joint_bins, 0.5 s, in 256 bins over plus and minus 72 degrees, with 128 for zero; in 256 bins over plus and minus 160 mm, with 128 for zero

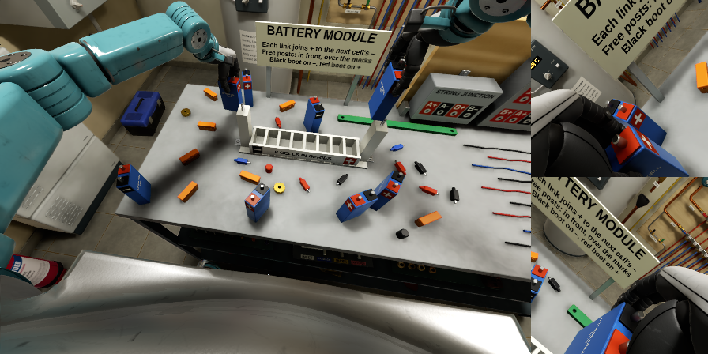R joints 100 46 -85 103 65 -78 59, 556 -208 271, 0 0 -100, 100 -1 0, 56, tips 16 11 125, 24 82 125, 6 82 125. L joints 84 29 -82 64 63 -54 29, 670 196 139, 0 0 -100, -98 19 0, 25, tips 16 -27 124, 24 -66 125, 6 -66 125. Torso joints 360. Base. Camera 119 10 540, 51 7 -86, 14 -99 0

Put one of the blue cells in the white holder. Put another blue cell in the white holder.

111 126 117 129 107 142 143 111 128 128 128 128 128 128 128 128 128 128 128 128 129 128 128 128 26 128 128 128 128 128 128 128 128 128 127 128 128 128
